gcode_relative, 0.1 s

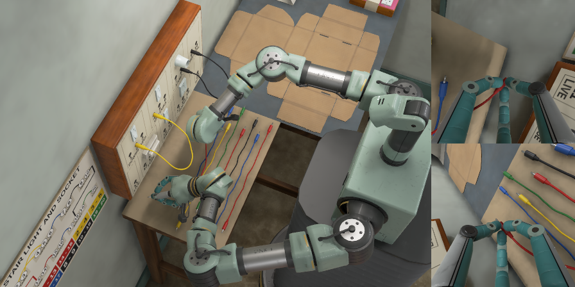R 577 -128 86, 16 -63 -76, -2 77 -64, 7, tips 0 -12 146, 11 3 143, -10 3 144. L 611 195 85, 75 20 -63, 32 73 61, 7, tips 0 13 147, 10 -3 144, -11 -3 144. Base. Camera 155 766 1660, 20 -45 -87, -91 -41 0

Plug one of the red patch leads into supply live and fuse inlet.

T1 G91 G1 X-0.5 Y11.1 Z5.8 A1.9 B-2.0 C2.9 S0.0
T2 G91 G1 X-1.5 Y1.3 Z6.4 A-1.4 B-0.6 C-1.7 S0.0
